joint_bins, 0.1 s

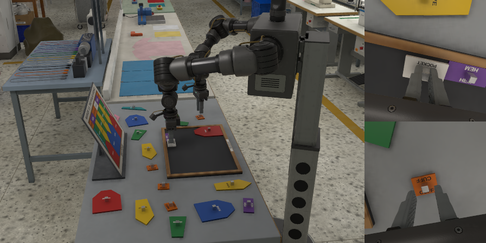R joints 83 37 -123 104 -55 -14 -60, 451 -289 49, 1 0 -100, 56 -83 0, 31. L joints 81 5 -119 81 -59 -5 10, 498 75 41, 0 0 -100, 39 -92 0, 12. Torso joints 839. Base. Camera -82 1734 955, 27 -86 -42, -96 -29 -2

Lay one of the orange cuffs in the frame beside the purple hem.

126 128 128 125 130 127 126 72 127 128 128 126 129 128 127 0 128 128 128 128
